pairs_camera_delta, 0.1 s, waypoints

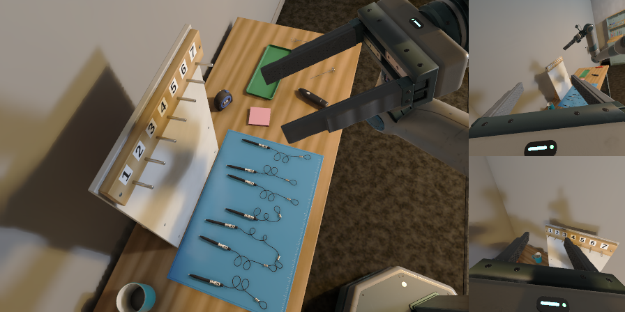R 57 -67 349, -90 36 22, -16 -78 61, 93. L 153 560 18, -43 -77 48, 89 -26 38, 128. Camera 929, -5 -43 -90

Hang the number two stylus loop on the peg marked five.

R: position x=+9 y=+24 z=+90 rotation rx=-9.5 ry=+17.5 rz=-6.3 grip=-18 | L: position x=+0 y=+0 z=+0 rotation rx=+0.0 ry=-0.1 rz=+0.0
